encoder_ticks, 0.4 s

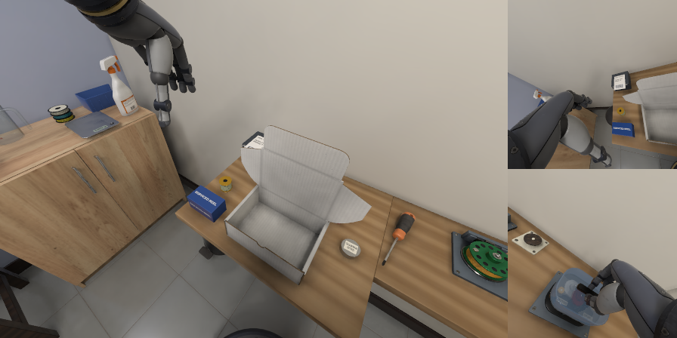R joints 75 124 -96 67 131 -41 -41, 156 -825 109, 5 -4 -100, 84 -53 6, 0, tips 15 37 124, 16 60 126, 7 44 68, -10 41 60, -21 40 55. L joints 124 44 -75 115 93 -102 71, 433 151 394, 0 0 -100, -100 0 0, 96, tips 15 12 123, 21 -106 124, 4 -106 125, -13 -107 122, -28 -104 102. Torso joints 623. Base. Camera 131 9 538, 72 4 -70, 6 -100 0
2896,3454,952,2815,3544,1576,1585,0,15,37,124,16,60,126,7,44,68,-10,41,60,-21,40,55,3455,2551,1190,3358,3107,886,2855,96,15,12,123,21,-106,124,4,-106,125,-13,-107,122,-28,-104,102,623,0,0,2048

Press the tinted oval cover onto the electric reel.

2886,3462,970,2827,3537,1571,1594,0,16,50,120,18,45,121,7,44,63,-10,43,56,-22,41,52,3455,2552,1191,3357,3108,886,2853,96,15,12,123,21,-106,124,4,-106,125,-13,-107,122,-28,-104,102,623,0,0,2048
